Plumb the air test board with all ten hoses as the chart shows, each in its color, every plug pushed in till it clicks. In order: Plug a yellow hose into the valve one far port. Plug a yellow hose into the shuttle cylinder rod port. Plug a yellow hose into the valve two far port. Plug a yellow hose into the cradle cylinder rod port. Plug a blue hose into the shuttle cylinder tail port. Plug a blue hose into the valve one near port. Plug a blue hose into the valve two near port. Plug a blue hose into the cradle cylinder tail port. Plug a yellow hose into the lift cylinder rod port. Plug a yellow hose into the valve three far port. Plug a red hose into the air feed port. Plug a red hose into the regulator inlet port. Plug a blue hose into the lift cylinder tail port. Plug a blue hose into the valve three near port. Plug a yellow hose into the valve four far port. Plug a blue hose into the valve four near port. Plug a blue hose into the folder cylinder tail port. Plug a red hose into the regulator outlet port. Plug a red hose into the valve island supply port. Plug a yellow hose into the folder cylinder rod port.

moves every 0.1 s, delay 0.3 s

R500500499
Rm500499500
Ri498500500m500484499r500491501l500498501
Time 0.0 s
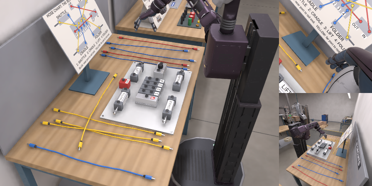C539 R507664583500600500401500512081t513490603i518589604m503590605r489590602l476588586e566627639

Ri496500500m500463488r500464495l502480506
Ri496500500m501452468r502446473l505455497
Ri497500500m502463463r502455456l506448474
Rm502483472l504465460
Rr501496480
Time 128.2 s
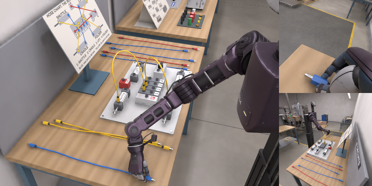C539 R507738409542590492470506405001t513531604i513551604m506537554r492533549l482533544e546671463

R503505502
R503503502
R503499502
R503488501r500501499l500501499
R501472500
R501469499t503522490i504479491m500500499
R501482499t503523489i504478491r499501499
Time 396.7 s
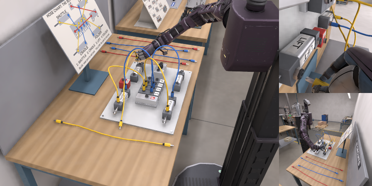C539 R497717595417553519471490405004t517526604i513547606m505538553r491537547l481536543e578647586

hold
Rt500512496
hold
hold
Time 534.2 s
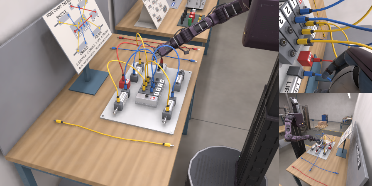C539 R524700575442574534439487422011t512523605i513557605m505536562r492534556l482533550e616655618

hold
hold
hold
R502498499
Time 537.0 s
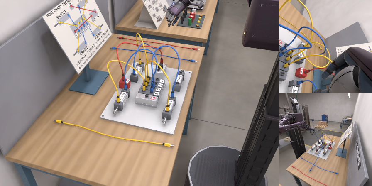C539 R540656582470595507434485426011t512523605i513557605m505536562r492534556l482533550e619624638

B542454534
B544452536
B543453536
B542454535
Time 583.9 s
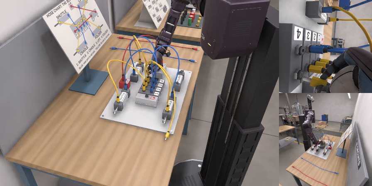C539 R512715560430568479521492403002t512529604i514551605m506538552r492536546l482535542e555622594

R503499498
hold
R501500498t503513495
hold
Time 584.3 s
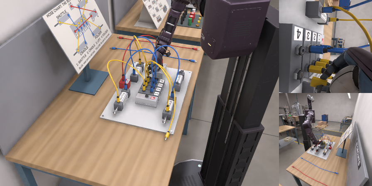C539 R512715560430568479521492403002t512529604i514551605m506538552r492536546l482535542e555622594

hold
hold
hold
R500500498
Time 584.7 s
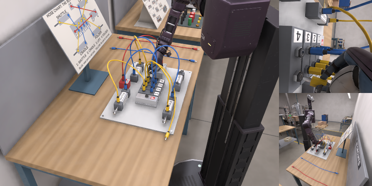C539 R513715559430568479521492403002t513530604i514551605m506538552r492536546l482535542e555622594

R501502498
R501503498
R501504499
R501504499e498504498
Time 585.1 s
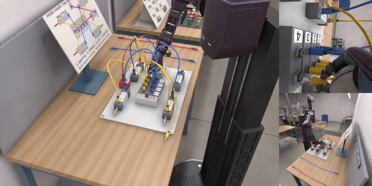C539 R513715559430568479521492403002t513530604i514551605m506538552r492536546l482535542e555622594

R501503499
R501502499
R503502500t503514495i502486494
R506502502t504517494i503483493
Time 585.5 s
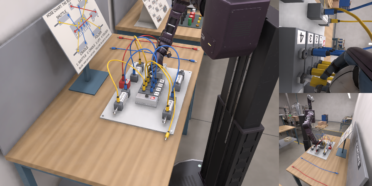C539 R513717559430568479521492403002t513530604i514551605m506538552r492536546l482535542e555623593

R505501502501500500500t505520492i504480491
Rt504524489i504477489
Rt504526487i505474487
Rt503519492i504481492
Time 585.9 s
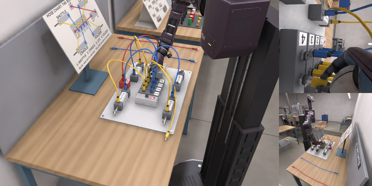C539 R515717560430568479521492403002t512530604i515551605m506538552r492536546l482535542e556624593

Rt502513496i502487496
R501502500
R501505501i502486495
R500508502t503515494i503483494
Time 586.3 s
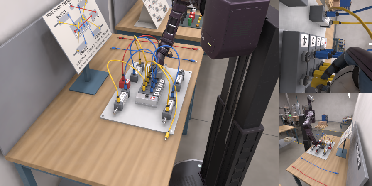C539 R515717560429568479521492403002t512530604i513551605m506538552r492536546l482535542e556623593

R499510501t504519493i504480492
R499511500t504521491i504477490
R500512500t505523489i504474487
R499510500t506525487i500472485
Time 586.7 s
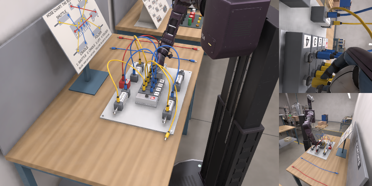C539 R515719561429567479522492403001t511531604i513552605m506538552r492536546l482535542e556626592

Rt509527486i503472484
hold
R496504499
hold
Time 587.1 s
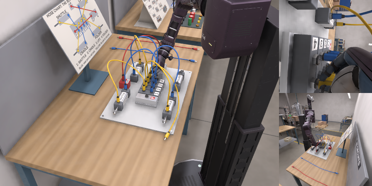C539 R516722561429568479522492403000t506534602i514550605m506538552r492536546l482535542e557629591

hold
R496506499
R496509499
R495511499
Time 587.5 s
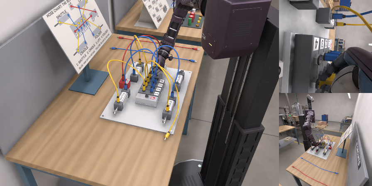C539 R516722561429568479522492403000t506534602i514550605m506538552r492536546l482535542e557629591

R495513499501501499500
R495514499
hold
hold
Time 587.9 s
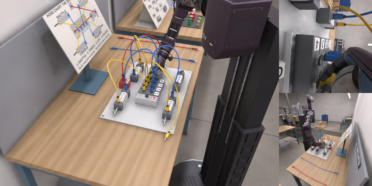C539 R516723561429567478522491403000t506534602i513550605m506538552r492536546l482535542e557630591

R497507499t508520491i505477489
R497501500500500500500t503507498i502492498
Rt500501500i500499500
Rt501500500i500499500
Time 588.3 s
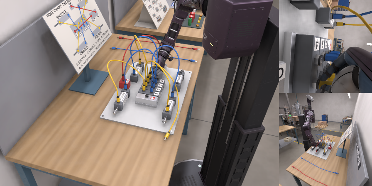C539 R516723561429566478521490403000t506534602i513550605m506538552r492536546l482535542e557630591

Rt500501500
hold
Rt501493500i500505500
Rt505489501i500508500m500500502r500499501l500499501
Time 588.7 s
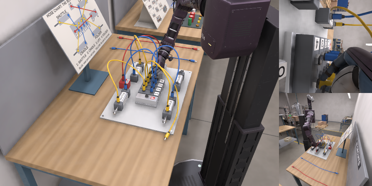C539 R516723561429566477522490403000t505533603i513551605m506538552r492536546l482535542e557630591

Rt507487501i499509500m500500505r500498505l500498504
Rt506493501i500509500m500499508r500497505l501497504
Rt503498501i500502500m500500505r500499506l501499505
Ri500497500m499500505
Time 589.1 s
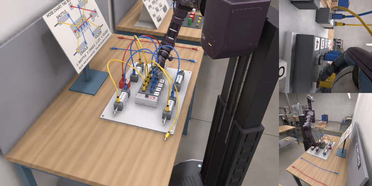C539 R516723561429566477522490403009t508526603i513556605m506538553r492536547l482535543e557630591

Rm499499503r500501503
Rm500500502r500500502l500500501
R499498499m500500501l500500502
R498492497501500501500i500499500m500500501
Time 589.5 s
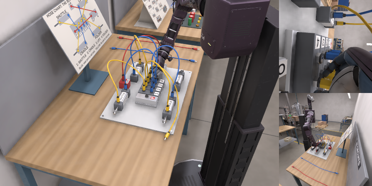C539 R515723561429566477522490403014t512521604i513559605m505537560r492534553l482533548e557630591

R496485495502501502500r500500501
R495482494502501502500
R496483495502501502500
R497489496
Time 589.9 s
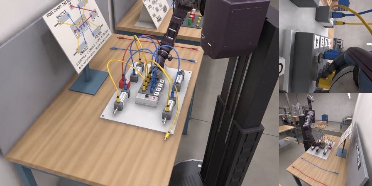C539 R515721561428566478522491403013t512522605i513557605m505537562r492534555l482533550e557627592

R499496498500500501500
hold
hold
R499500498
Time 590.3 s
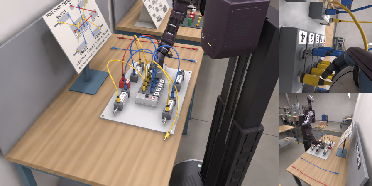C539 R514716560426565481520494402013t512522605i513557605m505536562r492534556l482533550e556623594

Rt500505500i500495500
hold
Rt500505500i500495500
Rt501505500i501495500
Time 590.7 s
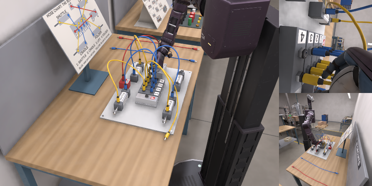C539 R513716560426564480521493402013t512522605i513557605m505536562r492534556l482533550e556623594

Rt501505500i501495500
Rt500505500i500495500
Rt500505500i500495500
Rt500501500i501494500
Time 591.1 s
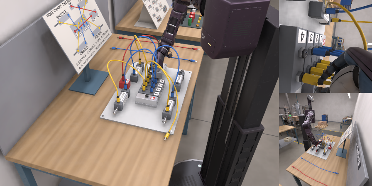C539 R513716560426564480521493402003t512528605i513551606m505537562r492534556l482533550e556623594

Ri501494499
Ri501493498
Rt500499500i501492498
Ri501494498
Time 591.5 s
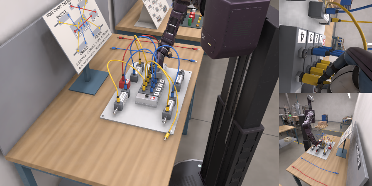C539 R513716560426564480521493402000t512531605i514547606m505537562r492534555l482533550e556623594

hold
Rt501504499i501496499
Rt502513495i502488495m500500498r500500498l500500499
Rt502517494i503484493m500500497l500500498
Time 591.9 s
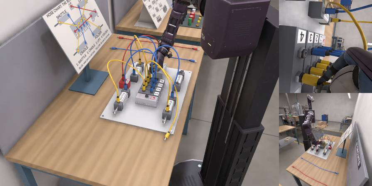C539 R513716559426564480521493402000t512530605i514544606m505537562r492534555l482533550e556623594

Ri503484493r500500497l501500498
R500503500t502516494i503484493m500500497l501500498
R500505501i503483493m500500497r500500498l501500498
R500507501t502518493i503482492r500500498
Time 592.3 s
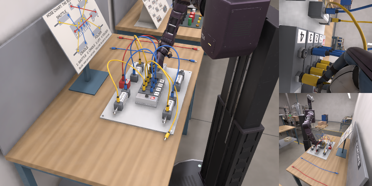C539 R513716559426564480521493402000t512532604i514543605m505537560r492534554l482533549e556623594

R500510501t503521491i504478489m500500497r500500498l500500498
R500511500t503525489i505475487r500500498l500500498
R500512501t504527487i506472484m500500498r500500498
Rt505530484i507470481m500500498r500500498l500500498
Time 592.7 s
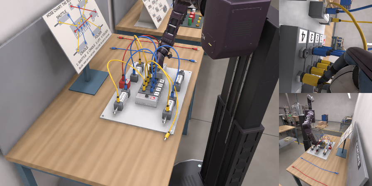C539 R513717560426564480521493402000t512532604i514543606m505537557r492534551l483533547e557625593

Rt505531483i507469480r500501498
Rm500501498l500501498
hold
Rr500501499
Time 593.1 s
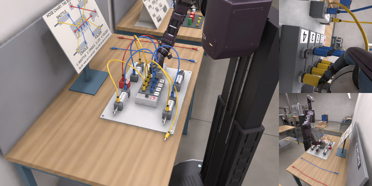C539 R513717559425563479521493402000t512533604i514543605m505537554r492534549l482533544e557626593

Rl500501499
Rt505530484
R498508500t504524488i505475486m500500501r500500501l500500501
R497503499t502507497i501493496m500499505l501499503
R497502498t501493500i499509499m500499509r500499505l501498506
R497502498t501489501i499513500
Rt501487501i499515500r500499504l500499504
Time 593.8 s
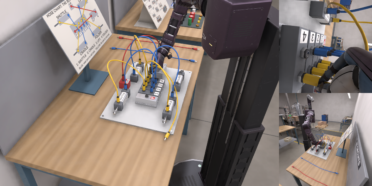C539 R513717560426564480521493402000t512533604i514544605m505537554r492535549l482534544e557625593

R499500498t501490501i499514501r500500503l500500503
R502497498t500497500r499500504l500500503
R505493500i500500501r499500504
R509488501t500502500i500497500r500500504l500500501
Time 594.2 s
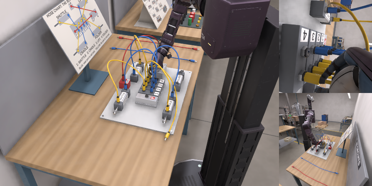C539 R513717560426564480521493402013t513522604i513557605m505537562r492534554l482533550e556625593

R512484502i500496500l500500499
R524486504499500498500
R538490506498499496500
R547493508497499494500r500500498
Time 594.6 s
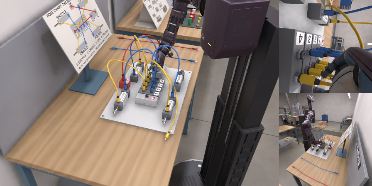C539 R516713561426564480520494402012t513522604i513558605m505537562r492534558l482533551e556619595

R548494509496500494500
R543495507497500495500
R537495505499500497500r500500499
R532495502501500498500r500500499
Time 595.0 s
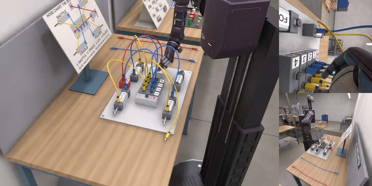C539 R533709564431569477520488403012t513523604i513557605m505537562r492534557l482533550e557614596

R530495501501500498500
R521496500
R510498500
hold
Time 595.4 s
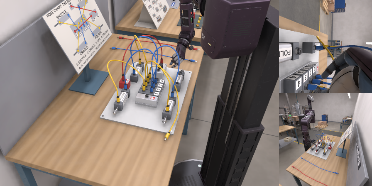C539 R547707565433571477520487403012t513523604i513557605m505537562r492534556l482533550e558612597

hold
hold
B499499500
B495496500
B490490500
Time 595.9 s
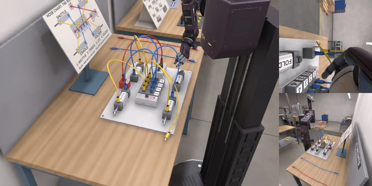C539 R550707566434571477520487403012t513523604i513557605m505537562r492534556l482533550e559612597

B483483500
B477477500
B471471500
B467467500
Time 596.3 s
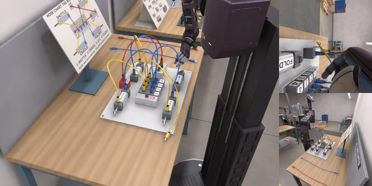C539 R552707568434571477520487403012t513523604i513557605m505537562r492534556l482533550e562612601

B462462500
B459458500
B456455500
B452453500
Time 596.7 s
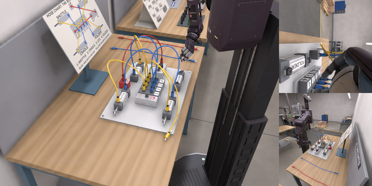C539 R562707584434571477520487403012t513523604i513557605m505537562r492534556l482533550e572612618

B450450500
B449449500
B450450500
B450450500
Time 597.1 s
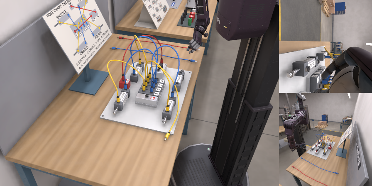C539 R576707607434571477520487403012t513523604i513557605m505537562r492534556l482533550e588612642

B452452500
B453454500
B456456500
R499500498 B459459500
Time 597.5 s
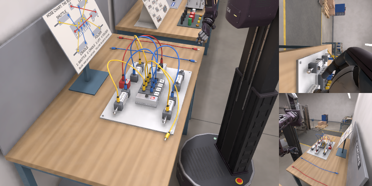C539 R593707633434571477520487403012t513523604i513557605m505537562r492534556l482533550e604612667

B464464500
B469470500
B475475500
B480480500
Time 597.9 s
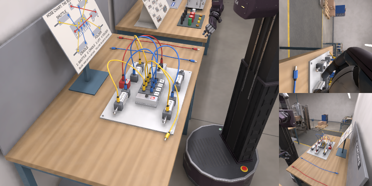C539 R608707655434571477520487403012t513523604i513557605m505537562r492534556l482533550e617612688

B486486500
B492492500
hold
hold
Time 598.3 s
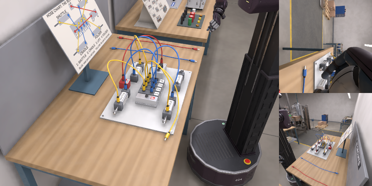C539 R615707667434571477520487403012t513523604i513557605m505537562r492534556l482533550e624612699

hold
hold
hold
R500500500
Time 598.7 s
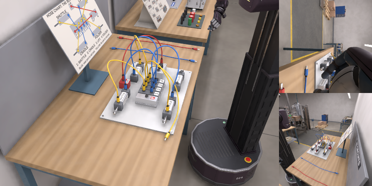C539 R616707668434571477520487403012t513523604i513557605m505537562r492534556l482533550e625612699

hold
Re495501499
hold
Re494502499
